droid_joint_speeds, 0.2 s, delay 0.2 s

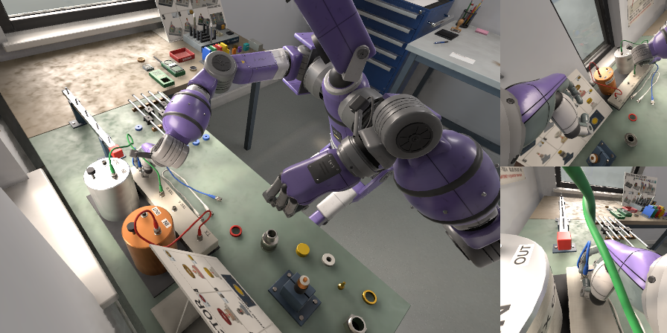R joints 129 7 -114 59 -112 96 -17, 685 -141 43, 43 -9 -90, -21 -98 0, 0, tips 11 35 107, 26 54 108, 6 45 69, -10 42 61. L joints 140 74 -62 110 95 -92 34, 474 289 317, -2 -14 -99, -99 14 0, 13, tips 17 -27 106, 17 -67 107, 7 -44 74, -10 -40 66. Torso joints 280. Base. Camera 713 503 720, -38 -57 -73, -88 45 11

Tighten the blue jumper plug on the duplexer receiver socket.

[0.00, 0.00, 0.00, 0.01, 0.00, 0.00, 0.01, 1.00, 0.005, 0.003, -0.005, 0.000, 0.000, 0.000, 0.000, 0.000, 0.000, 0.000, 0.000, 0.000, 0.00, 0.01, 0.00, 0.00, 0.00, 0.00, 0.00, 0.87, 0.000, 0.000, 0.000, 0.000, 0.000, 0.000, 0.000, 0.000, 0.000, 0.000, 0.000, 0.000, 0.000, 0.000, 0.000, 0.00]
